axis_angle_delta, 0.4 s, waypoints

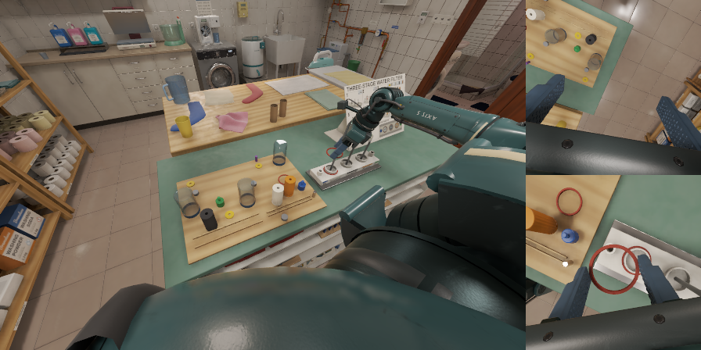R 367 -550 166, 32 16 -93, 46 -89 0, 57. L 416 28 569, 0 0 -100, 0 100 0, 110. Base. Head -34 46. Camera 96 -46 563, 57 -39 -72, -57 -82 0

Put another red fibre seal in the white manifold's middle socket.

right position: -0.9 -9.6 -0.2; rotation: -0.09 0.11 -0.99 4.7; gripper: 5.3
left position: 0.0 0.0 0.0
base: 0.0 0.0 0.0
head: 0.2 -0.2
